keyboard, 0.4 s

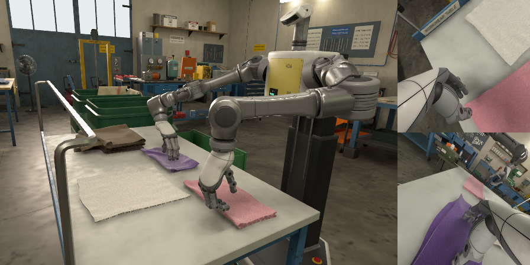R -113 407 1116, 1 100 -1, 52 -2 -86, 89, tips 10 -2 134, 25 103 135, 7 104 135, -12 104 132. L 88 344 632, 50 80 33, 67 -60 44, 31, tips 15 -27 134, 25 -74 135, 7 -74 135, -11 -75 131. Base. Camera 1236, 1 26 96, 100 -4 0

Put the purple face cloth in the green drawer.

R> f3 x1 L> x1
